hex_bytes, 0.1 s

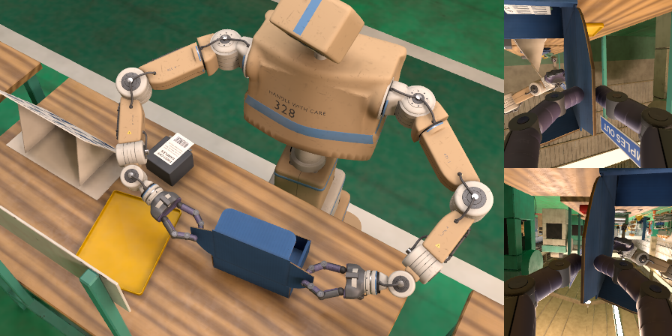R -152 1309 718, 75 25 -61, 63 0 78, 9, tips 0 -13 146, 0 13 147. L 147 1308 585, -95 26 18, -18 0 -98, 8, tips 0 13 146, 0 -11 147. Base. Camera 2333, 0 81 58, 100 0 0

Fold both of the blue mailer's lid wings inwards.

80080180580C800805FF48008138008007EE8008008008007F38017FDFFF8007ED800800815800800800800
